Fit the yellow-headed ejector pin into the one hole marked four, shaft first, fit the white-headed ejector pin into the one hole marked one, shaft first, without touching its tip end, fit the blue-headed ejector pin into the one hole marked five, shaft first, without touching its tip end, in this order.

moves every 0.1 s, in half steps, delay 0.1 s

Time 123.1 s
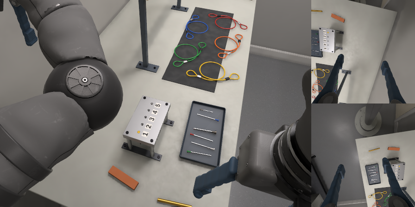C554 R535586265500600500405500531124e601533216 L435583356500600500405500531124e477552292

hold
R495504504500506504500 L489502517509502507500
R488512513496514512500 L474506546522506520500
R477524525494530524500 L457516569537514535500
R466536540490544538500 L447528581547524551500
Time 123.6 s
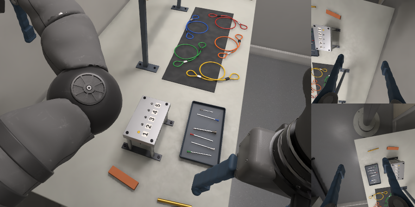C554 R534586266498600499406498534124e601535216 L434583359496600504405495532124e477555293

R458544548490556547500 L448542573553534562500
R454550553489560551460 L454554555553544568500
R453550556487564552460 L468564533551552569500
R453550558488564554460 L479570512548558567500e385736398
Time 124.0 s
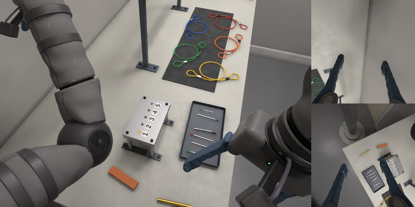C554 R527594274471596498424479562095e602548217 L424590371466587536422453540124e468586291

R453548558488564554460 L495576491546562566500e365722371
R453548558488564554460 L507580472543566563500
R454548560488564554470 L522582451541570559500
R454548560490564553500 L539582432539574554500
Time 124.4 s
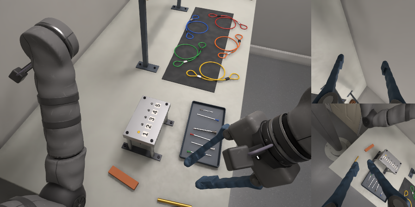C554 R520600282448585504454468583029e602567215 L422601371455562564456422545124e448622274

R454548560490566553500 L560578414536576544500
R456548561490566553500e471626451 L576574399532574535500
R456548561488566554500 L589566390528570524500
R456546561488564554500 L595558384526566514500
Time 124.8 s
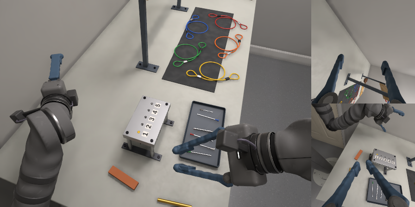C554 R513608292430568520496468595020e600586209 L429613359472536589497407537124e418642243

R456546561490564553500 L600548380523562504500
R457546563490566553500 L602540379522556496500
R458546560490564553500 L607534379520552490500
R460544560491562550500 L609528381519548487500
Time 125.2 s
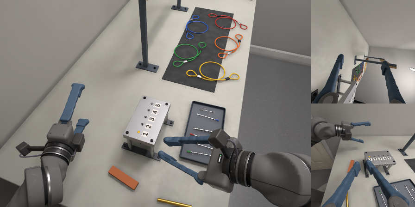C554 R505617303424547545542482589020e592605202 L447623338506521598513403520124e395642218

R466536551492552541500 L609524381520544484500
R472528540496538529500 L608520383519542482500
R476518528498522518500 L603520393518536480500
R480512522 L598520413516532481500
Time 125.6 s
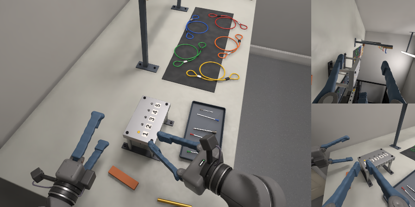C554 R499623311430533563566499575020e580620196 L464627319530510595508401508124e388637200

R483508517 L587526442512524485500
R486506514 L573532473507518491500
R489504510 L559534499
L549536518
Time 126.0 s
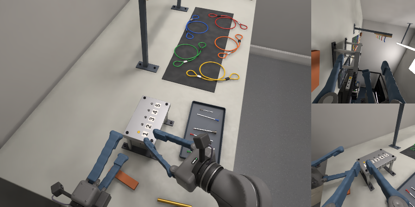C554 R497624313431532565568500573020e576623197 L478631311542501591500400501124e396634187

R497502503 L539530524
L529524521
L518516513
hold
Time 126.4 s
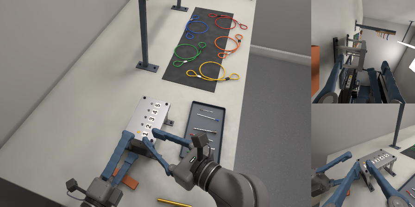C554 R496625314431532565568500573020e575623198 L484635314543500590500400500124e404636189

hold
hold
L503502501
L505506507
L509512514
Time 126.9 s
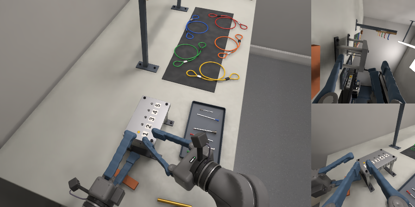C554 R496625314431532565568500573020e575623198 L485636314543501590500400500124e405637189

L513518525
L519522534
L522520543
L523510545
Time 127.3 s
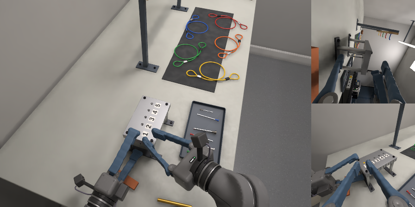C554 R496625314431532565569500573020e575623198 L487639318543500590500400500124e409638192

L518496538500500500500
L512482526
L505470513
L502464506
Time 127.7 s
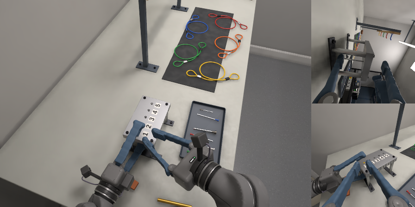C554 R496625314431532565569500573020e575623198 L490639324543500590500400500124e410641200

L503460501
R499500503 L503456501
R491504510 L503456501
R480508520 L501456502
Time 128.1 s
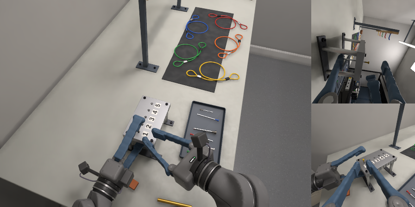C554 R496625314431532565569500573020e575623198 L490632325543501590500400501124e405642205

R467514531 L501462502
R459516539 L501468504
R461516538500502500500
R466514534
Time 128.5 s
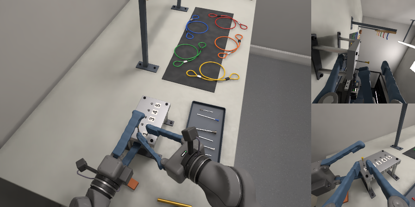C554 R491627319431532565568500573020e571624202 L490627324543501590500400501124e402642209

R474510527
R481508518
R489506510 L499502498
hold
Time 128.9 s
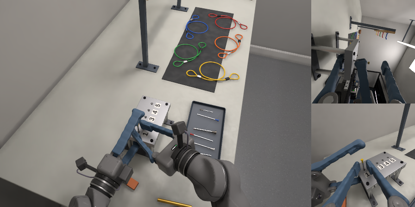C554 R487628323431531565569500573020e567625207 L490626325543500590500400500124e402642210

hold
hold
R500500500500500500480
hold
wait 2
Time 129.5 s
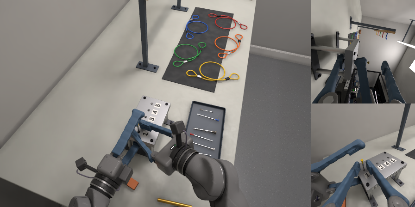C554 R486629324431532565569500572020e566625207 L490626325543500590500400500124e402642210

hold
R500500500
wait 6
L499504498
L497508492
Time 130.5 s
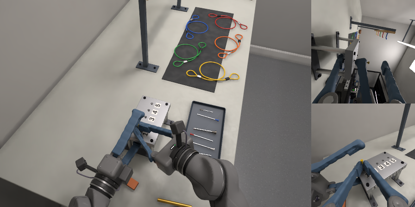C554 R486629324431532565569500572002e566625207 L490626325543500590500400500124e402642210

R500498500 L488510474
R500494500 L478510457
R500486500 L466506449498500501500
R500478500e498498505 L455502455494500502500
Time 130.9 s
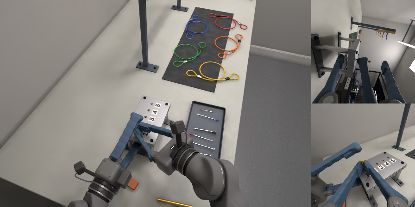C554 R486629324431532565569500572002e566625207 L489627321543500590500400500124e401641205

R500472500 L442496477489500506500
R500468500 L432492502484500508500
R500468500 L429490522478500510500
R500468500 L432488536473500512500
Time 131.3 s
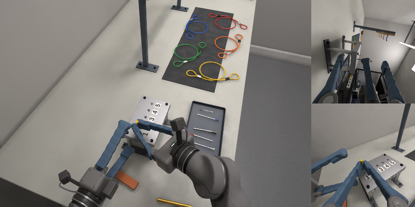C554 R486625324431532565569500572003e566625208 L480627316543506590502400505124e391638203

R500470500 L451490546468500516500
R501470502 L473492553463500520500
R503474509503500497500 L497494556459500522500
R505478519508500493500 L513494559457500522500
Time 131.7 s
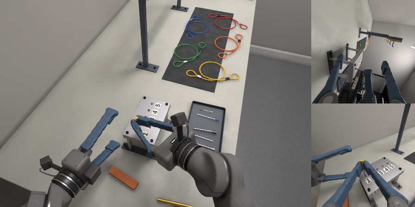C554 R486620324431532565569500572002e567623210 L471626323542524588510403522124e378636222

R509486537514500486500 L520494561455502523500e550486680
R514494555520500480500 L524494559453502522500e557472682
R519500568526500473500 L524494559453500522500e559458676
R518506572528500472500 L523494556455500521500
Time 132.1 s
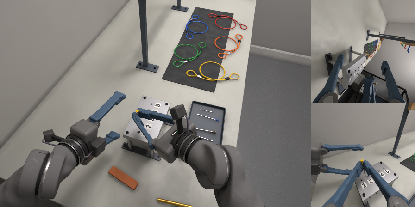C554 R487617329433531567569491572002e567621213 L473625333538548579521412543124e384635250

R517506562523500476500 L517494547464500518500
R513506546519500482500 L511494534473500512500e546464585
R508508527 L507496519484500508500e537484542
R505508513 L505496509491500503500e529500515
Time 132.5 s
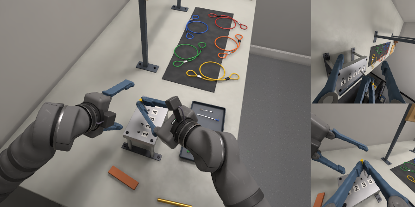C554 R490618339437531571566472570002e566617219 L476624341532567567529426561124e392628272

Le518504502
R501504502
hold
hold
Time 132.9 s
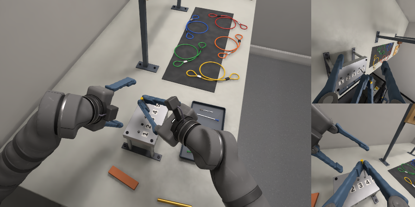C554 R491619341438530572565469569002e566617220 L477624342531571564530429564124e396627274

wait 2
R500502500
R500504500499500498500
R500508500
R500510500497502497500
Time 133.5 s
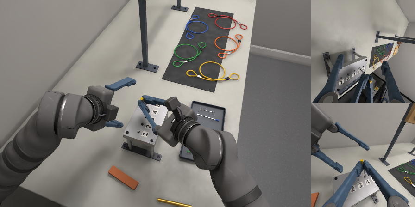C554 R490620341438530572565469569002e566617220 L477624343531571564530429564124e396628273

R500510500
R498510501
R498510501
R500510500
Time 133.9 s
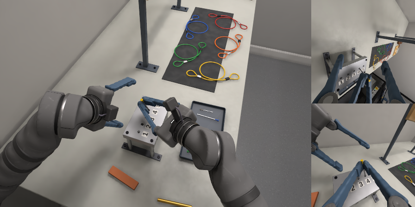C554 R490621341439532572565469569002e566617220 L477624343531571564530429564124e396628273

R500508500
R500508500
R500508500
R500510500
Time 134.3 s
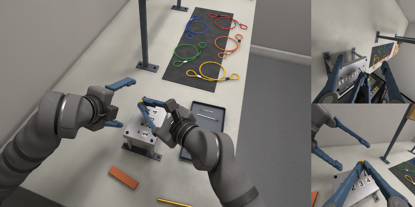C554 R490622341439532572565469569002e565618220 L477624342531571564530429564124e396628273

R500500500
hold
hold
hold
